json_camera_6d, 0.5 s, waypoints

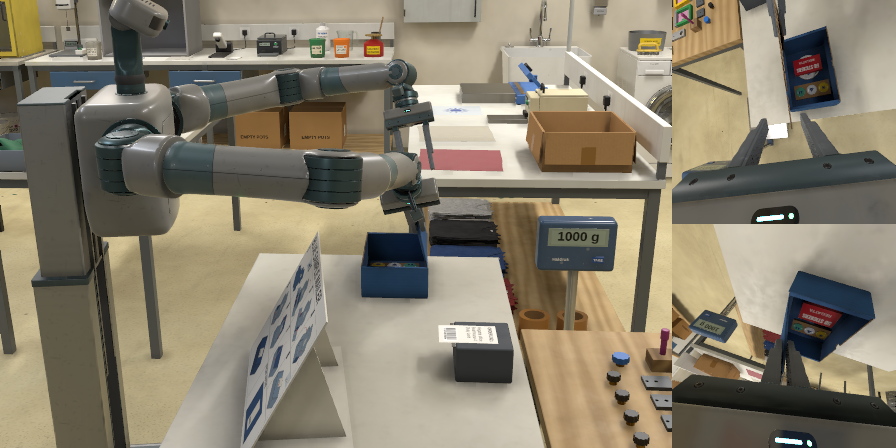R 197 4 1962, 22 47 85, -97 19 15, 9. L 219 -149 2170, 17 98 -10, -97 19 16, 60. Base. Camera 1617, -2 -95 -33
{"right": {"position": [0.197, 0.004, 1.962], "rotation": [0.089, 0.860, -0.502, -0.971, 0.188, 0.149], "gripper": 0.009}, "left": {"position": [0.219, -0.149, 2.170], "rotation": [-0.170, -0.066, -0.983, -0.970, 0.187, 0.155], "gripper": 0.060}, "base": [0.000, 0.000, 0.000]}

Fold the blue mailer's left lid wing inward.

{"right": {"position": [0.198, 0.005, 1.962], "rotation": [0.086, 0.860, -0.502, -0.970, 0.187, 0.155], "gripper": 0.000}, "left": {"position": [0.268, -0.113, 2.173], "rotation": [-0.128, 0.139, -0.982, -0.970, 0.187, 0.153], "gripper": 0.060}, "base": [0.000, 0.000, 0.000]}
